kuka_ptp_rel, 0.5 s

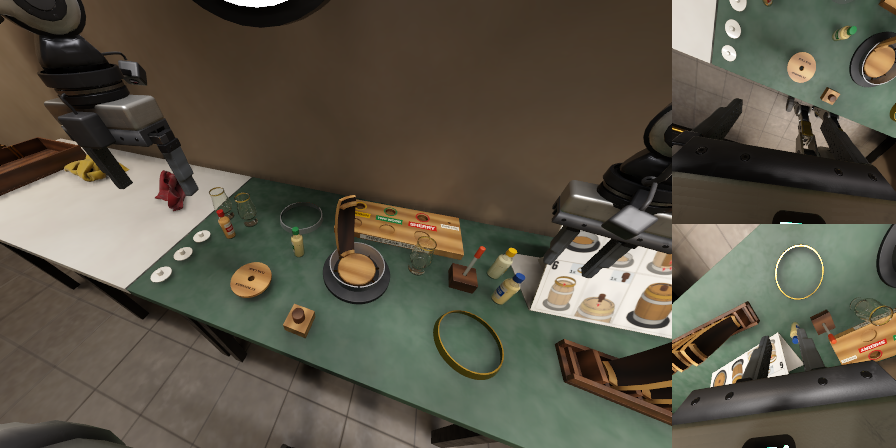R joints 118 66 -114 112 -81 91 -109, 391 -315 261, -3 -7 -100, 45 89 -8, 36. L joints -21 118 31 109 117 -89 32, 374 345 349, 0 0 -100, 0 -100 0, 110. Torso joints 469. Base. Camera 121 13 546, 72 12 -69, 16 -99 0

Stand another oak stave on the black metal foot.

R: PTP_REL {A1 1.92, A2 21.12, A3 1.53, A4 -0.02, A5 -13.48, A6 10.66, A7 -29.43}
